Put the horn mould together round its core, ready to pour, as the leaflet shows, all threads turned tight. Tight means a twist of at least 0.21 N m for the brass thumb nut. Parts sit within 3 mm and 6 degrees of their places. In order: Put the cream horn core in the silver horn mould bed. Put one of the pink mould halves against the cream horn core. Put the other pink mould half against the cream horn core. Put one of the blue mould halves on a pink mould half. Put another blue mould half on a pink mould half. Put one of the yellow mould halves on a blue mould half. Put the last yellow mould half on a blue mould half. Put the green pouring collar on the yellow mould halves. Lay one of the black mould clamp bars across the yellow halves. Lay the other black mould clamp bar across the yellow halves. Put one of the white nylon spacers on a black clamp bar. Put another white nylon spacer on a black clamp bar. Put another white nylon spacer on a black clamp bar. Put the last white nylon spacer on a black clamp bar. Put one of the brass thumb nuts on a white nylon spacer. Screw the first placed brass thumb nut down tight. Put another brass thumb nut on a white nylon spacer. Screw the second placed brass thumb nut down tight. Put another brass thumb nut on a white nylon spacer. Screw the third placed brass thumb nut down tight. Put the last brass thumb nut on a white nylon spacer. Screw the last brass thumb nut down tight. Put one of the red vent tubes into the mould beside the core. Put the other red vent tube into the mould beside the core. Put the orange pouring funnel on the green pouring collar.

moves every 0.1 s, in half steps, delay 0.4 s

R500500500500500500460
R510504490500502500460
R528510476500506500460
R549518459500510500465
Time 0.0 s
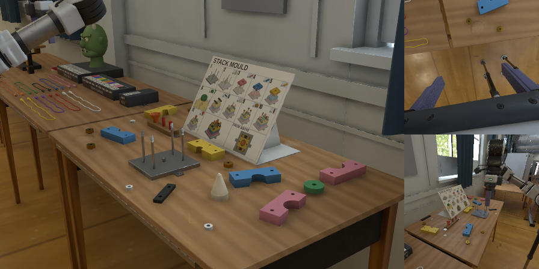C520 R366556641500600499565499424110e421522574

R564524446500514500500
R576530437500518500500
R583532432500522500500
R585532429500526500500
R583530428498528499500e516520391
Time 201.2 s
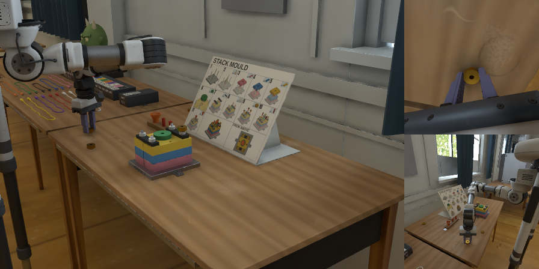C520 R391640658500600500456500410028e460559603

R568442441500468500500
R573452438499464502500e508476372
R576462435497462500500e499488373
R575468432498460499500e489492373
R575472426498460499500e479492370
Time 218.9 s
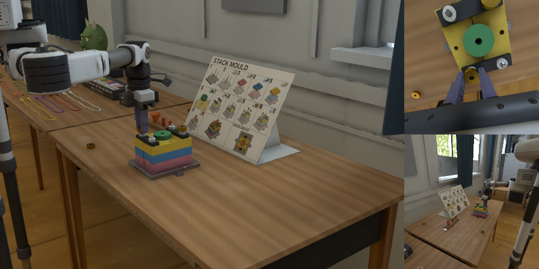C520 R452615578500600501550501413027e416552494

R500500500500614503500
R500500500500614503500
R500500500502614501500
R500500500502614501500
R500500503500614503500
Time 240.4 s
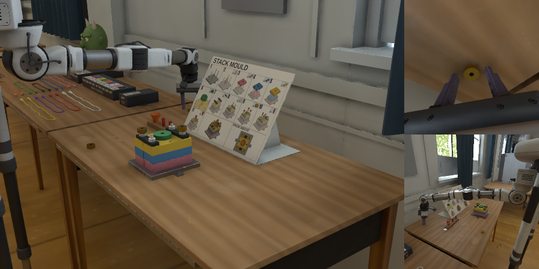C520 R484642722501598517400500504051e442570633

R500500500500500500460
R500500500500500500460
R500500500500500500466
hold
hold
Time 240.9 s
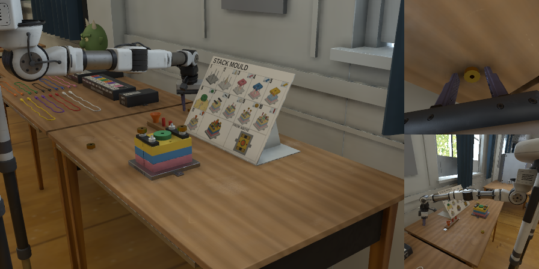C520 R484642722501598517400500504034e442570633

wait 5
R497500500
hold
hold
hold
R500486500
R500468497500496500500
R499442479500484500500
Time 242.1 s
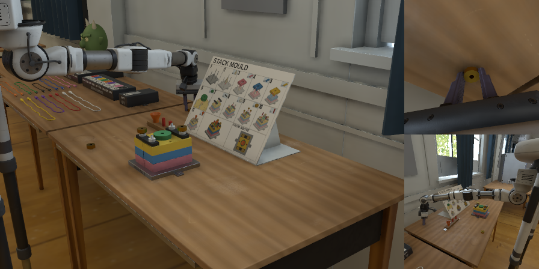C520 R483642723501598517400500504028e442570633

R496426456500472500500
R495430425500460500500
R492444405499452502500
R490460391499444502500
R488470387499438502500
R488476385499434502500
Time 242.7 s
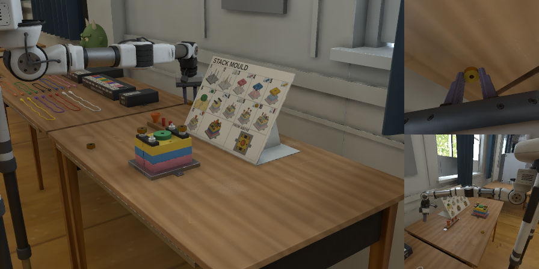C520 R483630716499598517401501489028e453563619

R489482383499430502500
R489484383499426502500
R489486380499424502500
R489484380499424502500
R490484381499422502500
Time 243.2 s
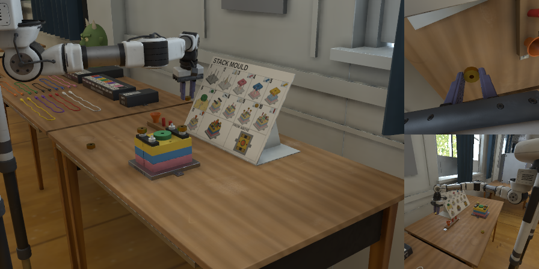C520 R480620688490598514420501440028e464559589

R490484381499422502500
R490486381499424502500
R492486380499426502500
R493484381499428502500
R493484381500430500500
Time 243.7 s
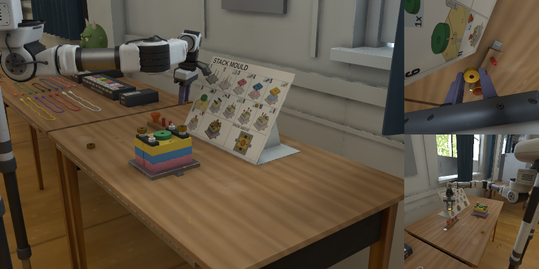C520 R478617660484598506470501405028e465558568

R493484381500434500500
R493484381497440500500
R494484384497446500500
R494486397499456502500
R494490412499468502500
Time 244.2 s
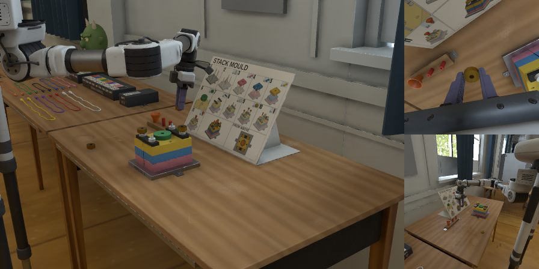C520 R477613629483598495535501406028e460555545

R496492436500478500500
R499494459500486500500e478488470
R499496479e488486486
hold
hold
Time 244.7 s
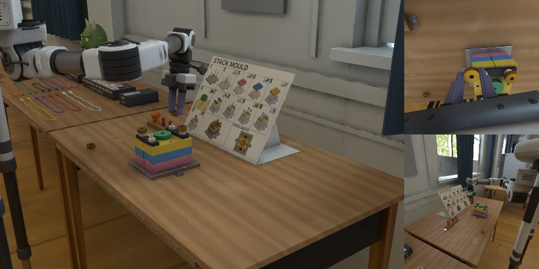C520 R475609600487598488572501430028e449553523

hold
R495506494
R488512486
R488512486
R495510491
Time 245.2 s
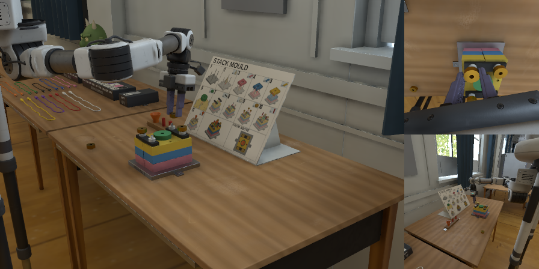C520 R475608595488598487576501435028e446551519

R498510496499500502500
R498510499
R500508500
R500508500
R500508500
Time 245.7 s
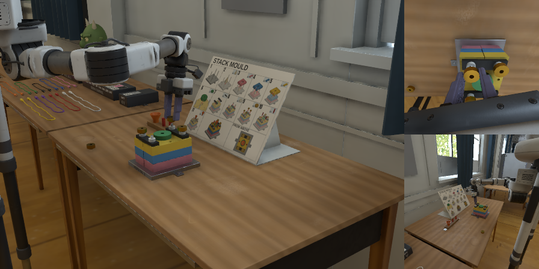C520 R473611592488598487576501435028e444552516

R500506500
hold
hold
R500502500500500500512
hold
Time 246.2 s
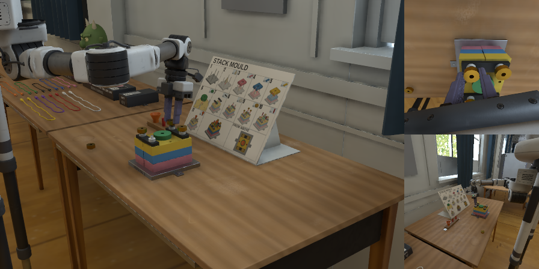C520 R473613592487598487576501435028e444554517

hold
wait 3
R500500500504500495500
R500500500510500490500
R500500500517500485500
R502502501518500483500
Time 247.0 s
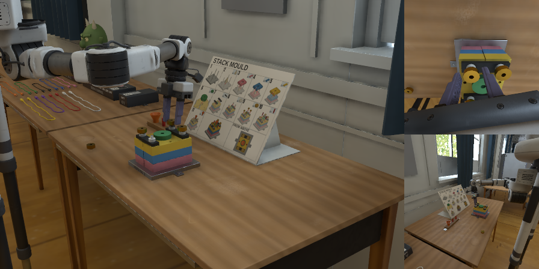C520 R473613592487598487576501435040e444554517

R502502501514500488500
R500502500508500493500
R500500500
hold
R500500500500500500460
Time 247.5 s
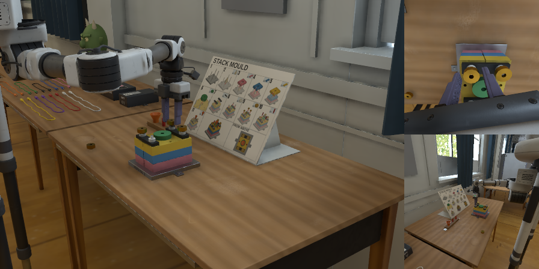C520 R473614592497600497576500435040e439556511

R500500500
hold
hold
hold
hold
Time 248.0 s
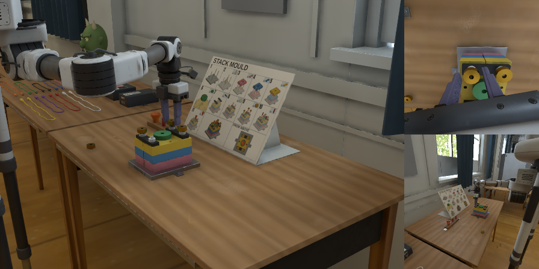C520 R473614592500600500576500435040e438557509

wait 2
R500500500499546502500
R500500500499590502500
R500500500500610500500
R500500500500612500500
R500500500500614500500
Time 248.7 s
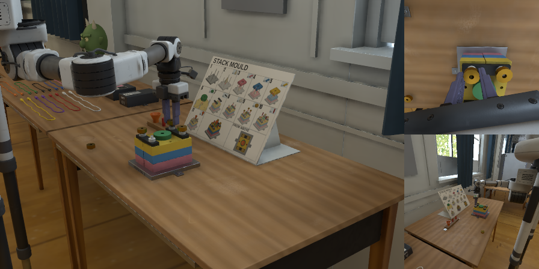C520 R473614592499600500567501426028e438557509

R500500500500614500500e500502500
R500500500500612500500
R500500500500612500500
R500500500500612500500
R500500500502614501500
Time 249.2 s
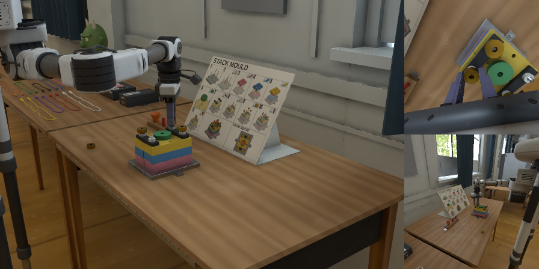C520 R473614592499600500472500404028e438555509

R500500500502614501500
R500500500500612500500
R500500500500612500500
R500500500500614500500
R500500500500614500500
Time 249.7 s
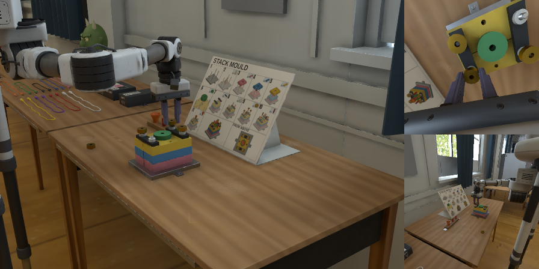C520 R473614592499600501403500474028e437554509

R500500500500612500500e502498504
R500500500500612500500
R500500500502612501500
R500500500502614501500
R500500500502614501500
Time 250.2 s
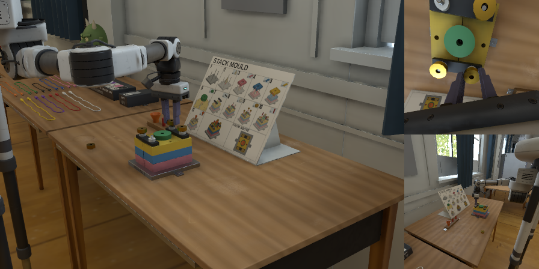C520 R473614592500600501428500569027e437552509

R500500500502612501500
R500500500502612501500
R500500500502614501500e498494499
R500500500502614501500
R500500500502612501500
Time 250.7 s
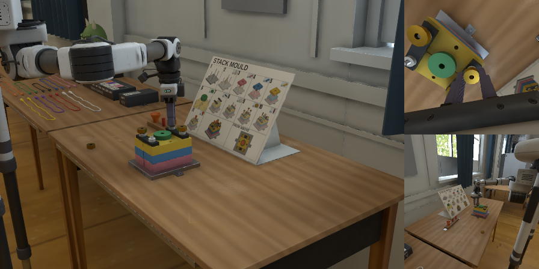C520 R473614592500600500522500598027e437549509

R500500500502610501500e498496499
R500500500500596500500
R500500500500576500500
R500500500500544500500
R500500500500516500500
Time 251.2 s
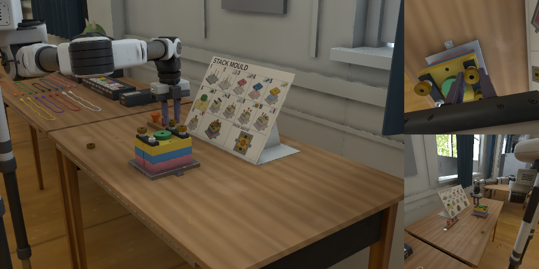C520 R473614592500600500595501532027e437546510

hold
hold
R500500500500500500510
hold
hold
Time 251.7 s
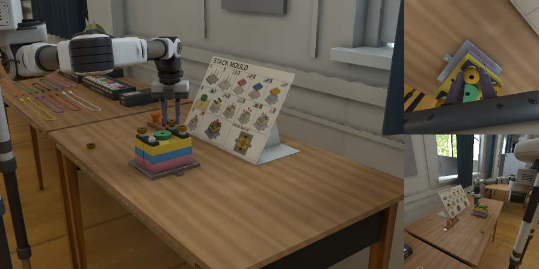C520 R473614592499600499600501496027e437545510

hold
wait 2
R500500500500476500500
R500500500500432500500
R500500500502398501500
R500500500502386501500
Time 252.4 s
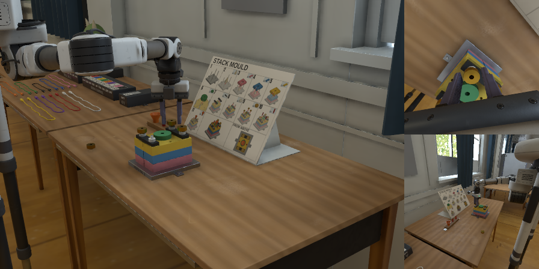C520 R473614592499600500600501496037e437545510

R501500498500386500500e501518498
R500500500500386500500
R500500500500386500500
R500500500500386500500
R500500500500386500500
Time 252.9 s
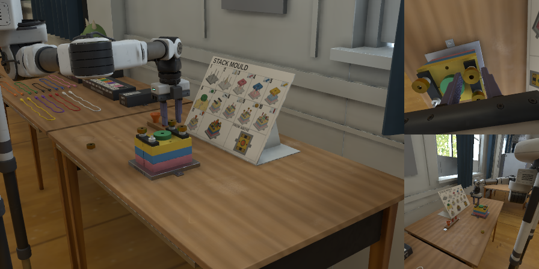C520 R473614592499600500569501572037e437548509

R500500500500386500500
R500500500500386500500e503516502
R500500500500386500500
R500500500500386500500
R500500500500386500500
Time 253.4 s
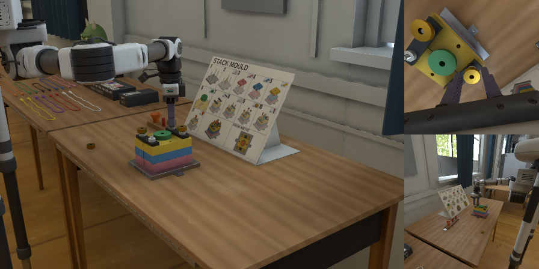C520 R473614592499600500473500596037e438550509

R500500500500386500500
R500500500500386500500
R500500500499386502500e500510497
R500500500499386502500
R500500500500386500500
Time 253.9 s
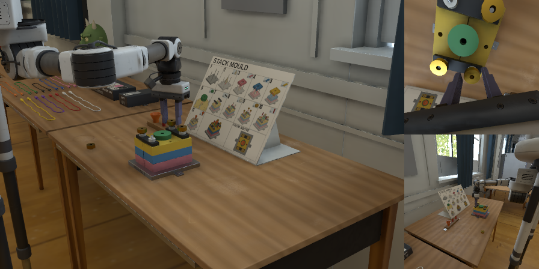C520 R473614592500600499403500525037e438553509

R500500500500386500500
R500500500500386500500
R500500500499386502500
R500500500499386502500
R500500500500386500500e500512500
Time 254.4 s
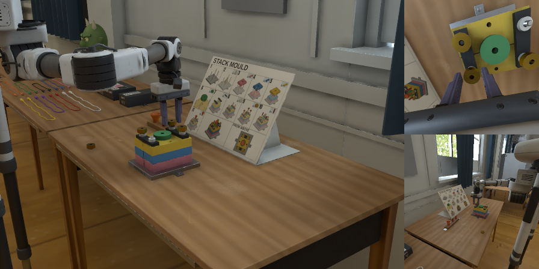C520 R473614592500600499429500429037e438554509

R500500500500394500463
R500500500500412500500
R500502500499440502500
R500500500499472502500
R500500500500492500500
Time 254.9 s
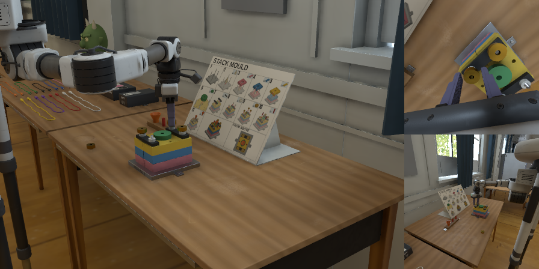C520 R473614592500600500524500403037e438556509

hold
hold
hold
hold
R500500500500546500500
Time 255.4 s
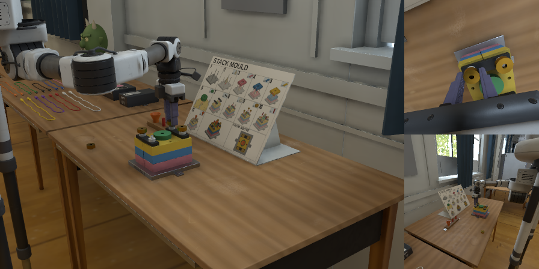C520 R473614592500600500549500413029e438556509

R500500500500592500500
R500500500502612501500
R500500500503614500500e497500498
R500500500501616498500
R500500500501614498500
R500500500501614498500e498498499
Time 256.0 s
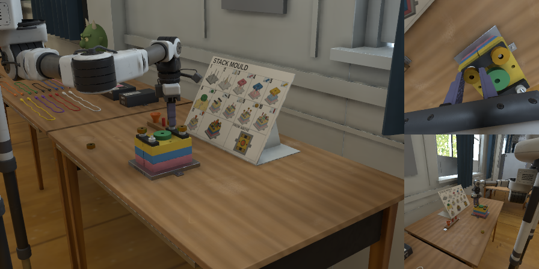C520 R473614592500600500499500400029e438555509

R500500500501614498500
R500500500501614498500
R500500500501614498500e498496499
R500500500501614498500
R500500500501614498500
